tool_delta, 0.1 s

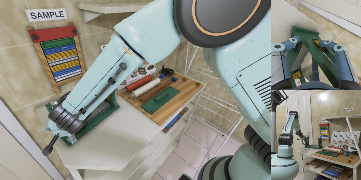R -280 435 321, -51 75 41, -57 -66 50, 50, tips 0 -56 146, 20 7 146, -21 8 146. Base. Camera 524, 2 60 80, 100 -3 0

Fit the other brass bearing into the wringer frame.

R499492509500500500485t500500500i487499495m513498495 B500500500
